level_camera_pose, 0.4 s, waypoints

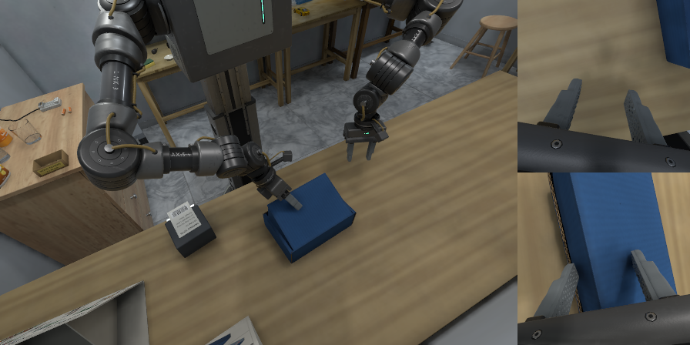R 27 643 429, 53 84 -9, 45 -38 -81, 62. L 263 629 575, 0 99 -14, -100 0 2, 51. Base. Camera 762, -9 76 65, 99 11 0
R507661357553584491545462419062 L566657394500599486400500502051 B500500500

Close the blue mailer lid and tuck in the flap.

R504662361546589505547480414090
